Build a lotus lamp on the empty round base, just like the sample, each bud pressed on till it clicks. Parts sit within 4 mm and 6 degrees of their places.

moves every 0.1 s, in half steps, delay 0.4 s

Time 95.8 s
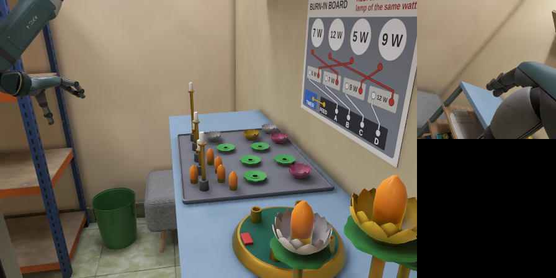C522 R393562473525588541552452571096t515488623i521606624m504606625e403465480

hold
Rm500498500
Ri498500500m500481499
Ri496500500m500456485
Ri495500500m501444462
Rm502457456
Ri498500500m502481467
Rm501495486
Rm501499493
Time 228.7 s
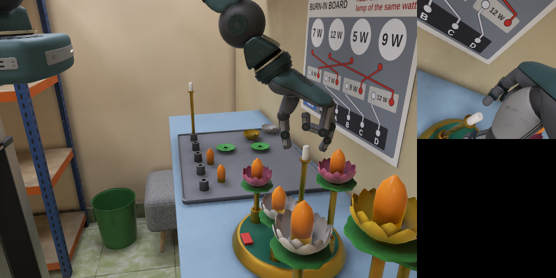C522 R542558381500600500597500474048t515503625i515590626m506544570e464433398

R470530601501482502500m500500501
R470532601500480500500
R469534599500480500500
R467534600501480502500
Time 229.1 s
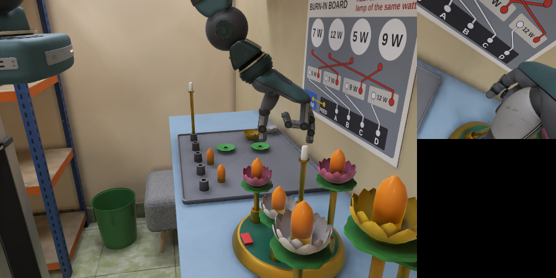C522 R536562398500600500599500485051t515502625i515592626m506544573e465432406

R470534601501480502500
R470534601500478500500
R467536600500478500500
R467536600502478499500
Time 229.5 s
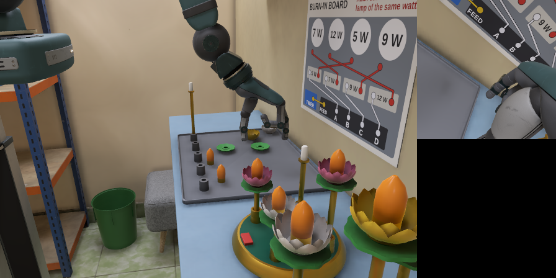C522 R528570421500600500600500502051t515502625i515592626m506544574e467435417

R469536599502478499500
R469538599501478502500
R468540597501478502500
R468540594502478499500
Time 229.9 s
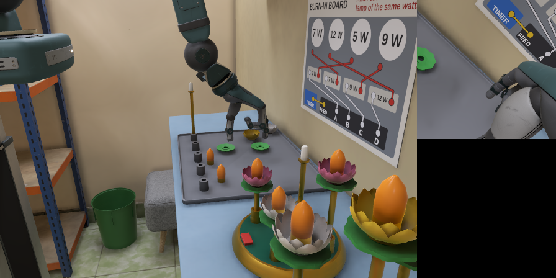C522 R521578442500600500598500519051t515502625i515592626m506544574e470440429

R475536578502482499500
R479532556500488500500
R489524534
R494514513500498500500
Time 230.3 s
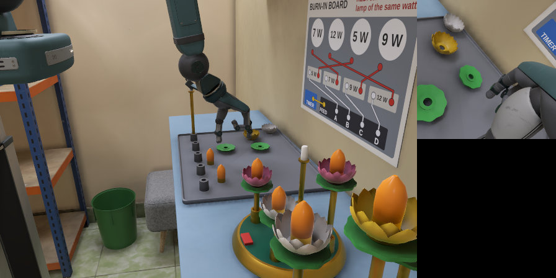C522 R515586463500600500594500535051t515502625i515592626m506544574e470448442

R498506504
hold
hold
hold
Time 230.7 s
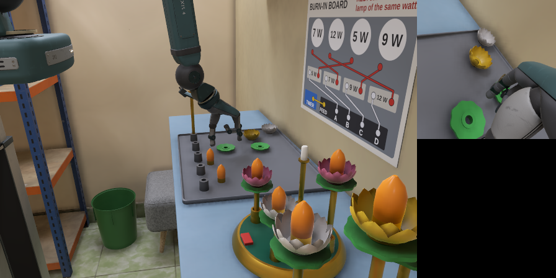C522 R512592470499600500591501541051t515502625i515592626m506544574e470453448

R500506500t500503500i500496500
R500512500
R500516500500500500500
R500516500t500503500i500497500
R500514500t500503500i500496500
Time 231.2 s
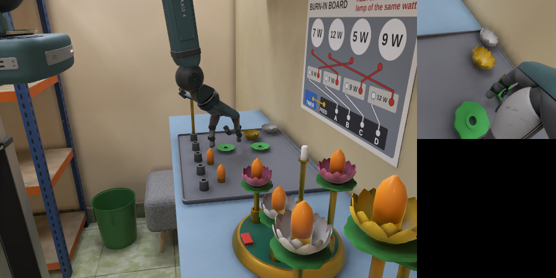C522 R512592471500600500591501541051t515502625i515592626m506544574e470454448

R500508500
R500504500t500503500i500496500
Ri500496500
Rt500503500i500496500
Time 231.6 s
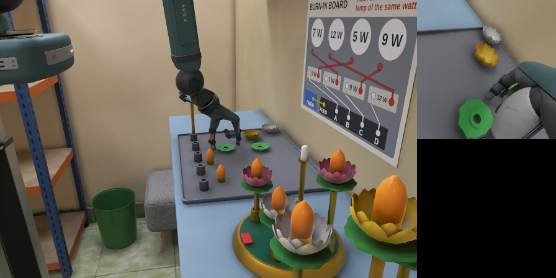C522 R512596471499600500591501541044t515506625i515587626m506544574e471457449

Rt500503500i500496500
Ri500496500
Rt500499500i500499500
Rt500503500i500495500m500500498
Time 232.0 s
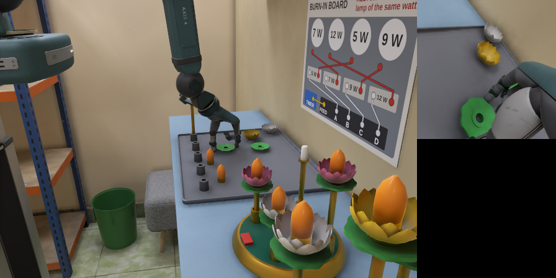C522 R512596471500600500591501541038t515509625i515582626m506544574e471457449

Rt500504500m500500497
Rt500505499m500500497
Rt500506499i500495499m500500497
Rm500500497
Rt500506500i501494499m500500497
R501498497m500500497
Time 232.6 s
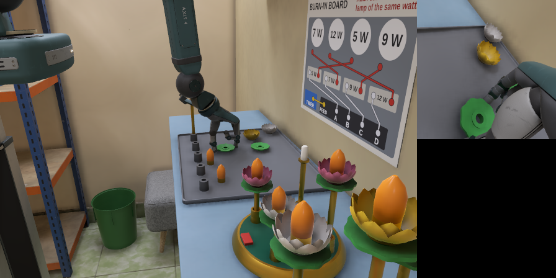C522 R512596471499600500591501541037t515509624i515580626m506544571e471457449

R502484492500502500500
R505470482500504500500
R514460460500510500500
R521456436500516500500
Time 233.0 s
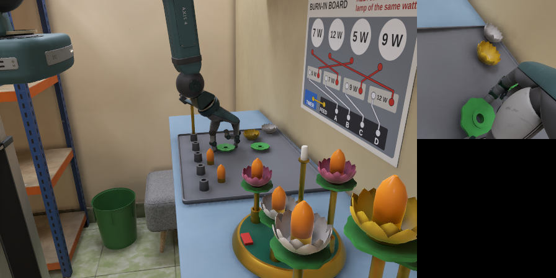C522 R512596470499600500591501540037t515509624i515579625m506544568e471457449

R525454422500518500500
R530456414500520500500
R530456411500520500500
R529456409500520500500
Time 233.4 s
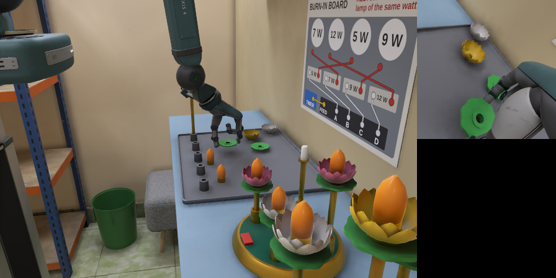C522 R515587460500600500595500532037t515509624i515579625m506544567e471450442

R530458407500520500500
R532460406500520500500
R532460406500520500500
R529458405500520500500
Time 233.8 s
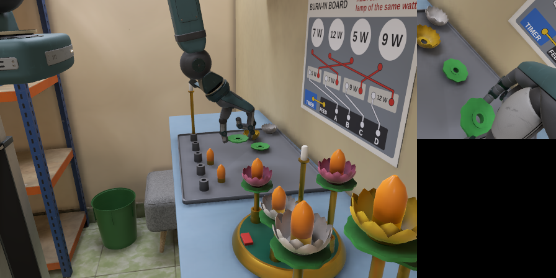C522 R522577442500600500599500517037t515509624i515579625m506544567e470441430

R529460405500520500500
R529462405500520500500
R531462404500518500500
R531462404499518498500
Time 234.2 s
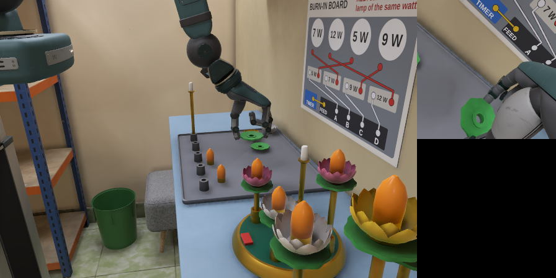C522 R528568422500600500600500501037t515509624i515579625m506544567e467435418

R529464405499518498500
R529464405500516500500
R529466405498516501500
R528472410500516500500
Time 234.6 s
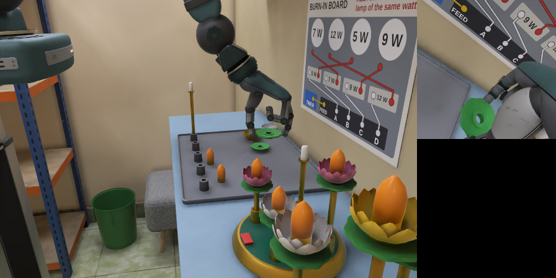C522 R534561404500600500599500488037t515509624i515579625m506544567e464431408

R521482426500512500500
R516492444500508500500
R508502468499504498500
R501508490
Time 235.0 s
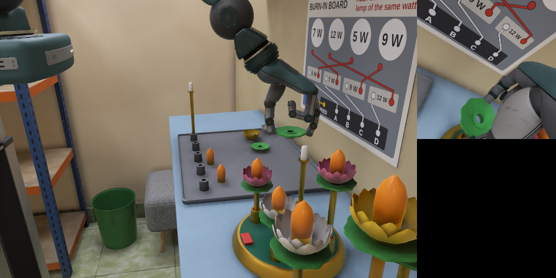C522 R542554383500600501597500475037t515510624i515579625m506544567e462430400

Rt501506500i500495500m500500499
hold
hold
R500502500
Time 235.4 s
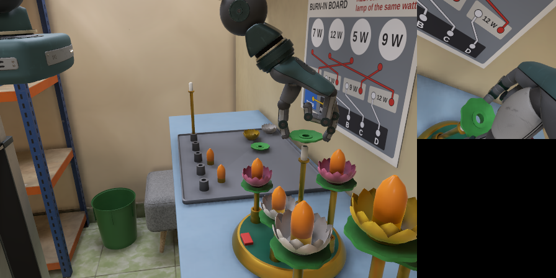C522 R543554378500600500596500472037t515509624i515579625m506544567e462432397

R500506500
R500510500
R500510500
R500510500
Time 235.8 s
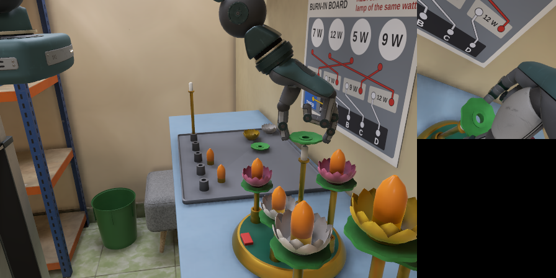C522 R543554378501600500596499472037t516510624i515580626m506544566e462432397

R500510500
R500512500
R500512500
R500510500
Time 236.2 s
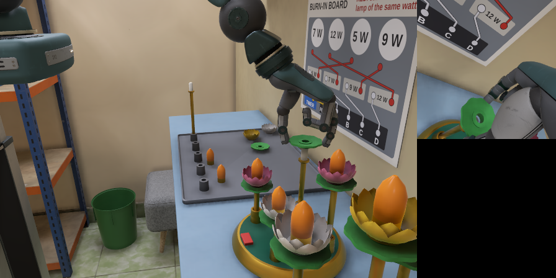C522 R543556377501600500596499472037t516510624i515580626m506544566e463433397

R500510500
R500510500
R500510500
R500510500
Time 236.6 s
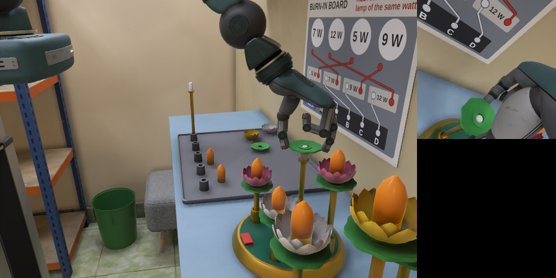C522 R543559377501600500596499472037t516510624i515580626m506544566e465435396

R500510500
R500508500
hold
hold
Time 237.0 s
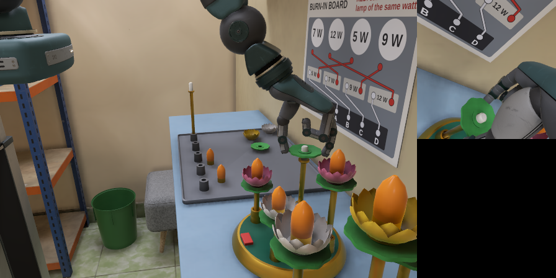C522 R543561378500600500596500472037t516510624i515580626m506544566e466437396

hold
Rt500503500i500497500
R500498500t500499500i500499500
Rt500498500i500502500
R500496500t500496500i500504500
R501490509500498500500t500492500i500511500m500500502
R502486525500496500500t500494500m500500505
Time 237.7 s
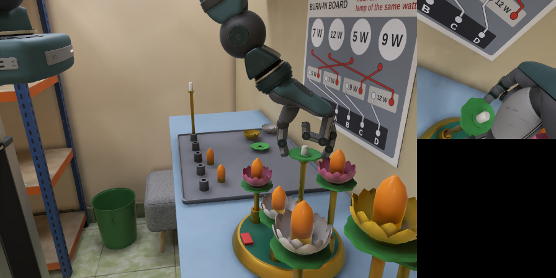C522 R543562378501600500596499472037t516510624i515580626m506544566e466437396

R504492554500490500500t500497500i500506500m500500506
R505502580500484500500m500500505
R507508595500482500500t500501500m500500503
R507512603501482502500m500500502
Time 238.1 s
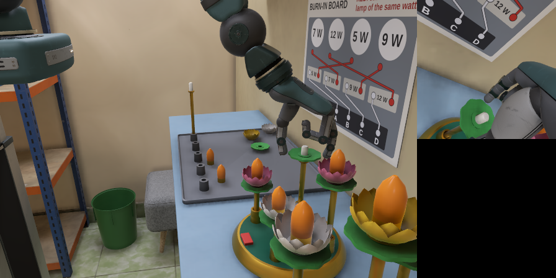C522 R544560380501600500596499474049t515503624i515589626m506544568e465436397

R507514605501480502500
R507516605500480500500m500500501
R508518607500480500500
R508518607500480500500
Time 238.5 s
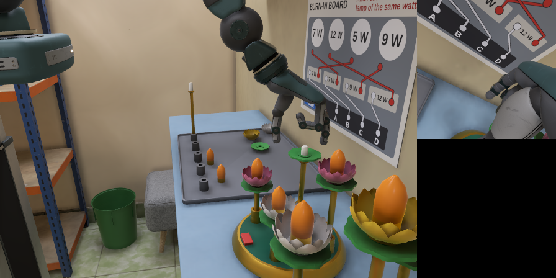C522 R545561396501600500599499485049t515503624i515591626m506544573e467436406

R507518605500480500500
R507518605502482499500
R508518607502482499500
R508520607500482500500
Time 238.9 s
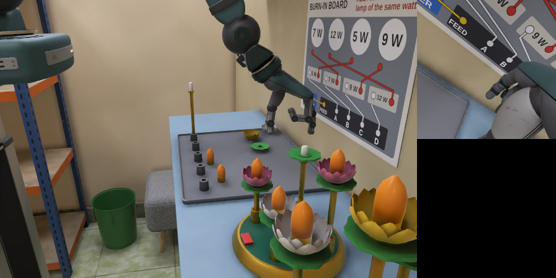C522 R546565422500600500600500502049t515503624i515591626m506544574e470439417

R507522605500482500500
R505522604500482500500
R505522604500482500500
R505522604500482500500
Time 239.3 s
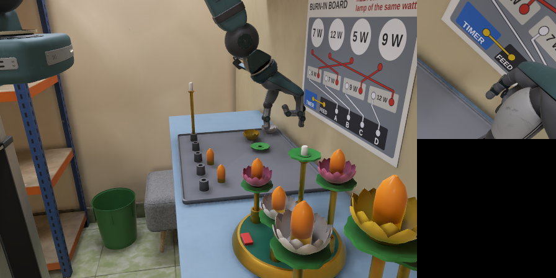C522 R548570444500600500599500516049t515503624i515591626m506544574e472444428

R505522604502484499500
R505524604502484499500
R505526604502484499500
R505526604500484500500
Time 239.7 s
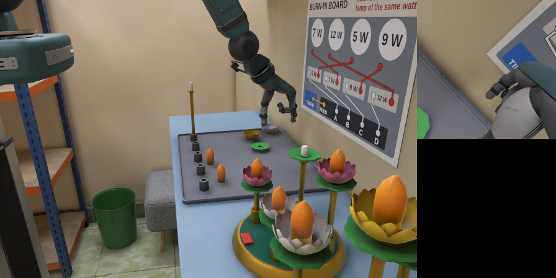C522 R549574464499600499596501528049t515503624i515591626m506544574e473451439

R506528601500486500500
R504530595502488499500
R503530574502490499500
R502526551502492499500
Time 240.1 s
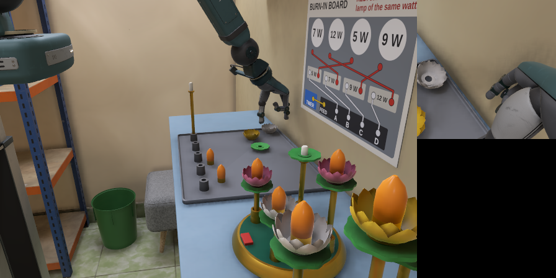C522 R550580489499600499591501541049t515503624i515591626m506544574e472462450

R501518528
R501512509
hold
hold
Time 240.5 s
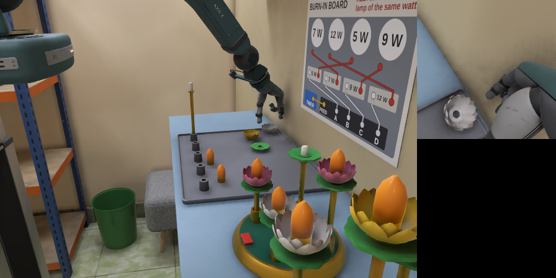C522 R551587505499600499587501548049t515503624i515591626m506544574e471474457

hold
R497508499t500505500i501497500
R497516499
R500520500i500497500
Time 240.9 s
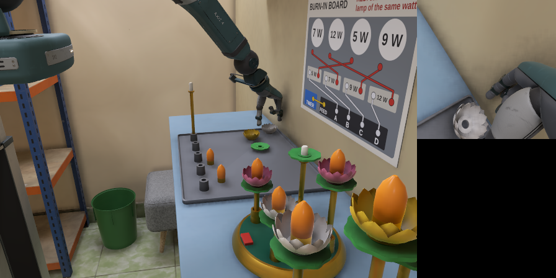C522 R552588506500600500587500549049t515503624i515591626m506544574e471476457

R500520500t500504500i500496500
R500518500t500504500
R502512499t500504500i500496500
Rt500504500i500496500
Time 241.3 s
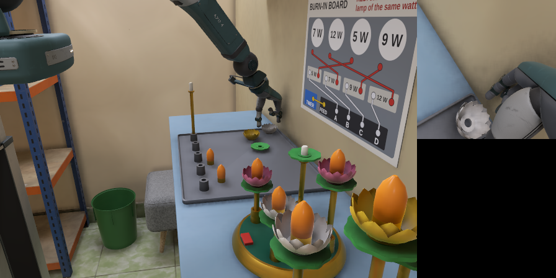C522 R551591506500600500587500549044t515507624i515588626m506544574e472479457

Rt500504500i500496500
Ri500496500
Rt500503500i500496500
Rt500503500i500495500
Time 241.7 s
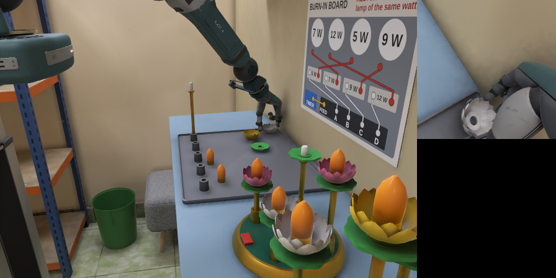C522 R551594506499600500587500549038t515511624i515584626m506544574e472481457

Rt500504500i500495500
Rt500502500i500497500
Rt500506499i500494499m500500498
Rt501510499i501490499m500500497
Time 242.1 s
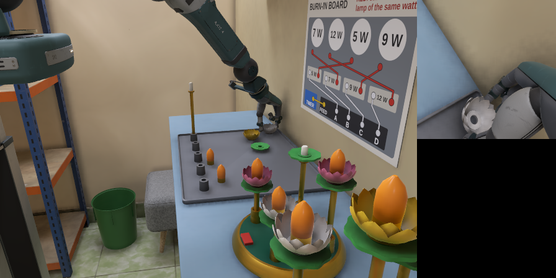C522 R551594506500600500587500549032t515514625i515579626m506544574e472481457

Rm500500497
R499498498500500500500t501512499i501489499m500500497
R499484491i501489498m500500497
R499468479500502500500m500500497
R497458452500506500500m500500497
R494458425500510500500
R493458409500514500500m500500497
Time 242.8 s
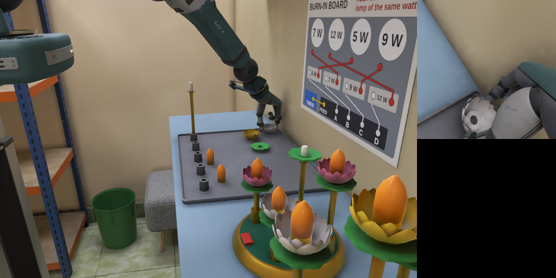C522 R551593506500600500587500549030t515515624i515578626m506544570e472479457

R493458402499514503500
R492460400498516501500m500500497
R493462397500516500500
R495462396498516501500
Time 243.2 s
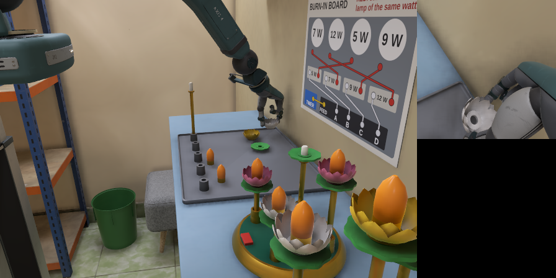C522 R550585494500600500590500544030t515515624i515577625m506544567e473465451

R495462396498516501500m500501499
R495464396498518501500
R495466396498518501500
R495466396498518501500
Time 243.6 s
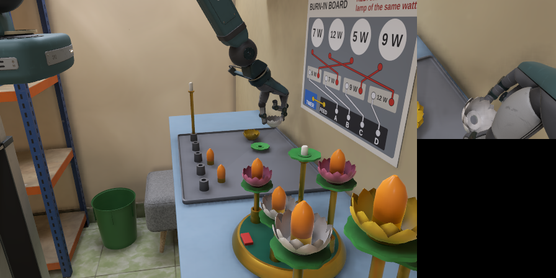C522 R549575469500600500595500531030t515515624i515577625m506544564e472451440

R493466395498518501500
R493466395500518500500
R493466395500520500500
R493468395500520500500
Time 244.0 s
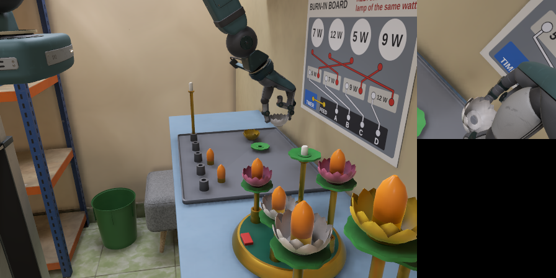C522 R548568450500600500598500520030t515515624i515577625m506545563e470442429

R493470395498520501500
R492470393498520501500
R492470393498520501500
R492470393498520501500
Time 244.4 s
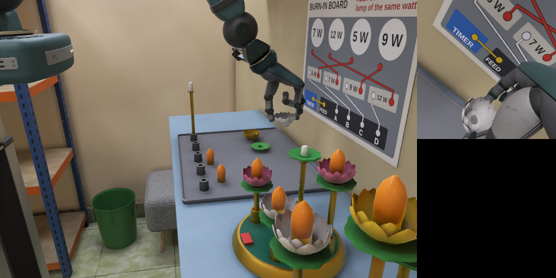C522 R546560425501600500600499503030t515515624i515577625m506545563e467435418

R492472393498520501500
R492474393500520500500
R491480398500518500500
R492488414498514501500
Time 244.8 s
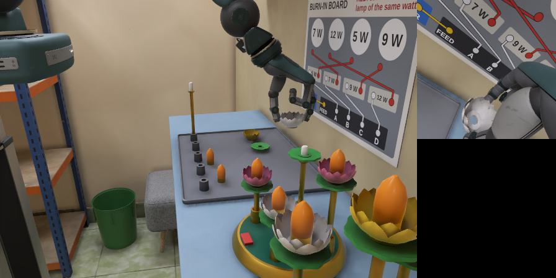C522 R544553403500600500599500488030t515515624i515577625m506545563e463430408

R496498436500510500500
R498504463500506500500
R498508487
hold
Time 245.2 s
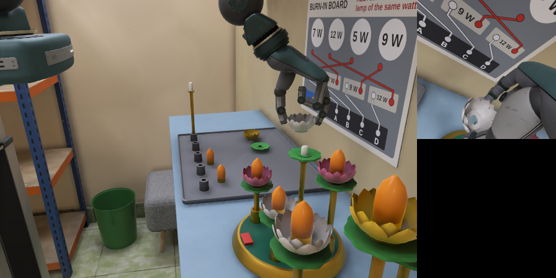C522 R543549382500600500597500475030t515515624i515577625m506545563e460428400

hold
hold
R499502498
R500508500
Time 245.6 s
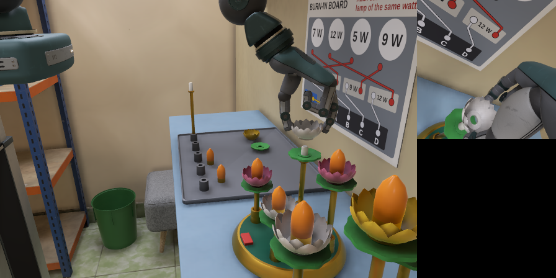C522 R543550378500600500596500472031t515515624i515577625m506545563e460429397

R498512501
R498512501
R500510500
R500510500
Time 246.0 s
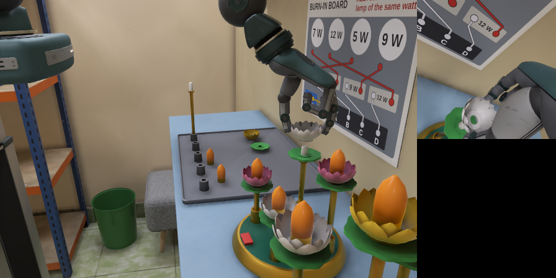C522 R543551377500600500596500472031t515515624i515577625m506545563e461430397

R500510500
R500510500
R500510500
R500510500
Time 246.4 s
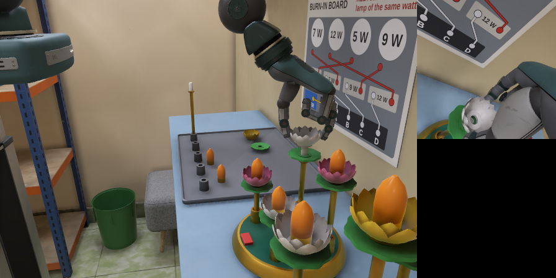C522 R543553378500600500596500472031t515515624i515577625m506545563e462431397

R502510499
R502510499
R500510500
hold
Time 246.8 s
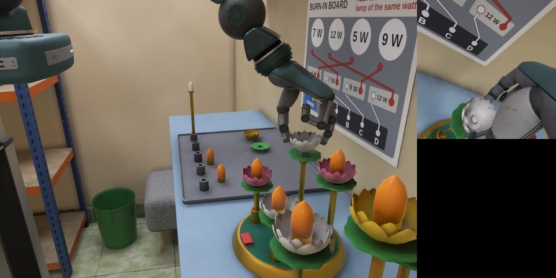C522 R543555378500600500596500472031t515515624i515577625m506545563e463433397

hold
hold
Rt500508499i501492499
R500498500t500502500i500498500
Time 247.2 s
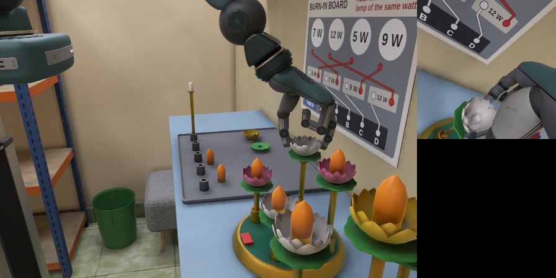C522 R543557378500600500596500472031t515515624i515577625m506545563e464434396

Rt500499500i500501500
R500494500t500497500i500503500
R497478502t500495500i500505500m500500501
R491462508t500495500i500505500m500499505
R475464528500496500500t500497500m500500506
R459478551500492500500i500501500m500500506
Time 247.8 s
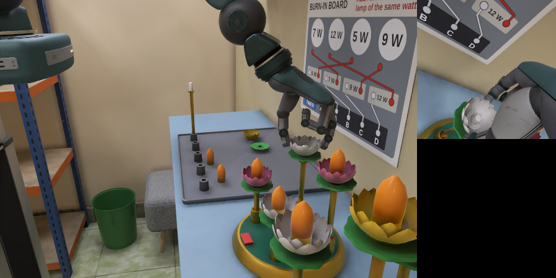C522 R543557378500600500596500472033t515514625i515579625m506545563e463433397

R450500566500490500500m500500506
R444522572500488500500m500499505
R443536573500488500500
R444542572501488502500
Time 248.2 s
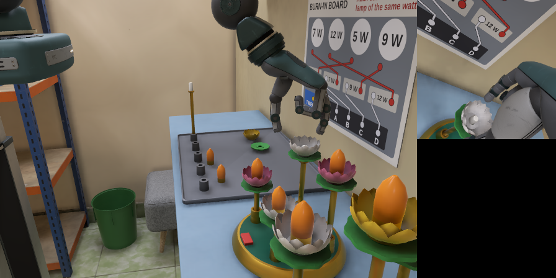C522 R538550383500600500597500475040t515509625i515584625m506544569e458426400

R446546571501488502500m500500501
R446550568500486500500
R448556567500486500500
R450560566500486500500
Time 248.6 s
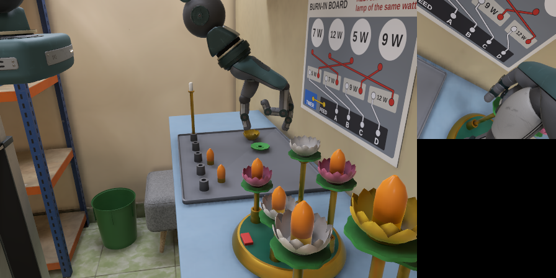C522 R525557399500600500599500484039t515509625i515584625m506543574e458425406

R454564561500488500500
R459564555501488502500
R471558540501492502500
R482548524500494500500
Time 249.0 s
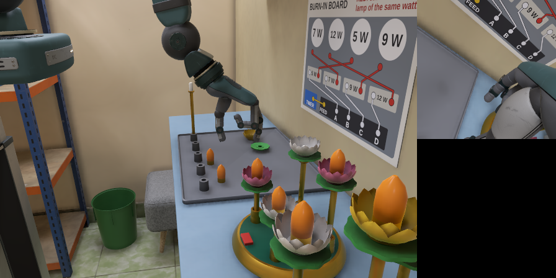C522 R512570414501600500600499496039t515509625i515584625m506543574e464430412

R492530510
R498514504
R499506503
R501502502
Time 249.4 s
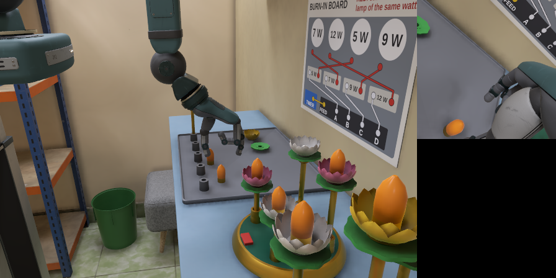C522 R506582421500600500600500502039t515509625i515584625m506543574e471441417

hold
hold
R500510500t500504500i500495500
R500522500
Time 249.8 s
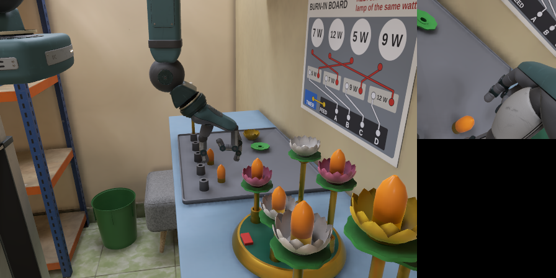C522 R506583422500600500600500502039t515509625i515584625m506543574e472443417

R500530500t500504500i500495500
R500532500t500504500i500495500
R500524500i500495500
R500516500t500504500i500495500
